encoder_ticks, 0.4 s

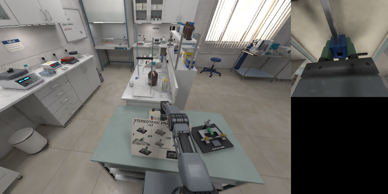R joints -8 78 45 0 56 96, 669 88 40, 1 -1 -100, 100 4 1, 36. Torso joints 591. Base. Camera 25 178 830, 77 10 -63, 13 -99 0
1954,2938,2564,2043,2686,3143,36,591,0,0,2048

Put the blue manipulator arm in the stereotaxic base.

2041,2818,2711,2044,2662,2808,26,592,0,0,2048
